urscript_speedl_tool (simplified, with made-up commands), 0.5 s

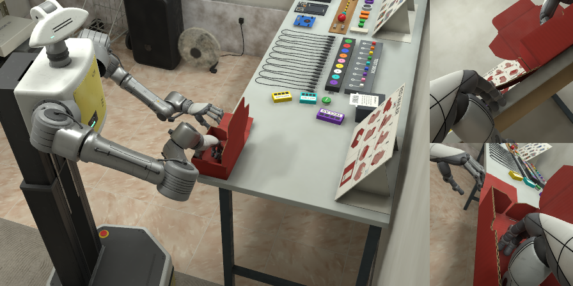R -90 1401 1469, 1 100 1, 73 -1 68, 50, tips 13 17 134, 25 83 136, 7 83 135, -11 85 131. L -55 1456 1724, 67 65 -36, -57 76 31, 55, tips 13 -15 134, 25 -86 135, 7 -86 135, -11 -88 131. Base. Camera 2240, -3 67 74, 100 4 0

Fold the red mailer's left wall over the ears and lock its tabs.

right: speedl(in_tool([0.000, 0.000, 0.000, 0.00, 0.00, 0.00]), a=5)
right: rq_move(135)
right: set_thumb([0.000, 0.000, 0.000])
right: set_index([0.000, 0.001, -0.002])
right: set_middle([0.000, 0.000, 0.000])
right: set_ring([0.000, 0.000, 0.000])
left: speedl(in_tool([-0.006, -0.076, -0.039, -0.01, 0.27, 0.24]), a=5)
left: rq_move(120)
left: set_thumb([0.000, 0.000, 0.000])
left: set_index([0.000, 0.000, 0.000])
left: set_middle([0.000, 0.000, 0.000])
left: set_ring([0.000, 0.000, 0.000])
set_base([0.000, 0.000, 0.000])
